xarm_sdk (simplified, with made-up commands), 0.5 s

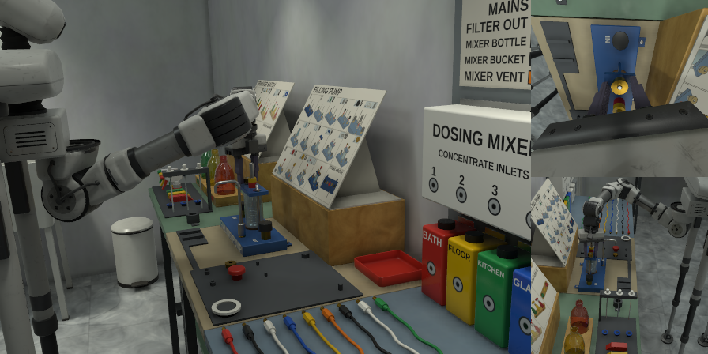R 687 224 157, 0 1 -100, 97 25 0, 36. Base. Camera 315 -1135 485, 29 93 -23, 95 -31 -5
arm.set_servo_cartesian([687.4, 224.3, 157.4, 180.0, -0.3, 104.4])
arm.set_gripper_position(278)
base.move(0.0, 0.0, 0.0)

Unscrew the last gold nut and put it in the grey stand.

arm.set_servo_cartesian([687.5, 224.3, 157.6, 180.0, -0.3, 104.9])
arm.set_gripper_position(0)
